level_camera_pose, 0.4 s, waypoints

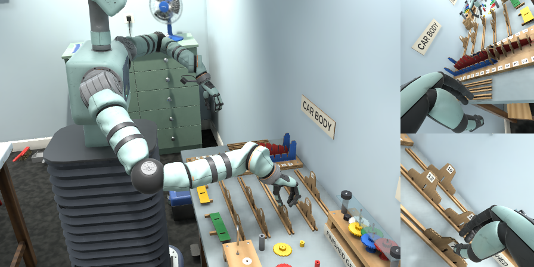R 218 693 938, 3 100 0, 99 -3 16, 13, tips 13 26 104, 18 52 106, 3 52 106. L 20 613 1508, 0 100 0, -76 0 65, 30, tips 12 -18 105, 18 -60 106, 4 -61 105. Base. Camera 751, -2 43 90, 100 5 0
R554673484503600500599497516013t500500500i500500500m500500500 L505653627500600500424500565030t500500500i500500500m500500500 B500500500

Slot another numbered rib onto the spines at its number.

R554677484504600501599496515003t500505500i500494500m500494500
